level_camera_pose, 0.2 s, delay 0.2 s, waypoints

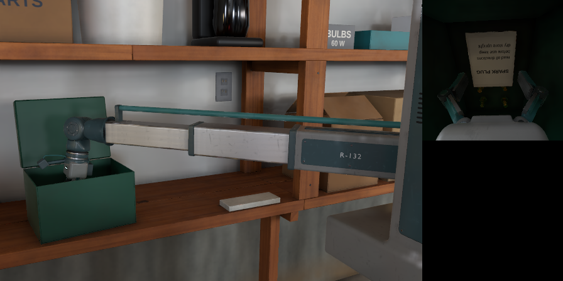R -413 426 1134, -15 98 -10, -55 0 84, 96. Base. Camera 485, 0 20 98, 100 -1 0
R397606533485598490445500584096 B500500500

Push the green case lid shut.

R405585541467592477447502585062
